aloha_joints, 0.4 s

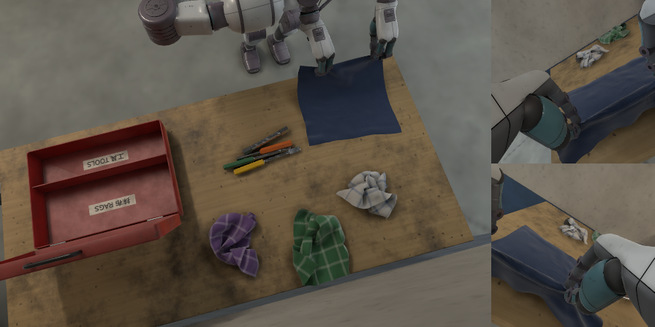R joints 128 42 -89 129 -135 88 -89, 688 -38 911, 17 4 -98, 98 -4 17, 0, tips 23 50 152, 31 69 155, 6 62 151. L joints 105 56 -62 132 45 -83 67, 693 155 912, 17 -6 -98, -98 5 -17, 0, tips 22 -54 150, 30 -71 154, 5 -64 152. Torso joints 281. Base. Camera 1274 -449 2020, -29 5 -96, 30 95 -4
[1.827, 0.981, -1.086, 2.296, 0.789, -1.455, 1.163, 0.00, 0.022, -0.054, 0.150, 0.030, -0.071, 0.154, 0.005, -0.064, 0.152, 2.226, 0.727, -1.546, 2.254, -2.348, 1.544, -1.554, 0.00, 0.023, 0.050, 0.152, 0.031, 0.069, 0.155, 0.006, 0.062, 0.151, 0.281, 0.000, 0.000, 0.000]

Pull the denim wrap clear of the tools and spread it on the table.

[1.796, 1.016, -1.109, 2.359, 0.796, -1.461, 1.203, 0.00, 0.025, -0.076, 0.140, 0.030, -0.051, 0.146, 0.006, -0.059, 0.149, 2.195, 0.727, -1.561, 2.314, -2.344, 1.579, -1.504, 0.00, 0.025, 0.077, 0.140, 0.029, 0.048, 0.145, 0.007, 0.059, 0.149, 0.281, 0.000, 0.000, 0.000]
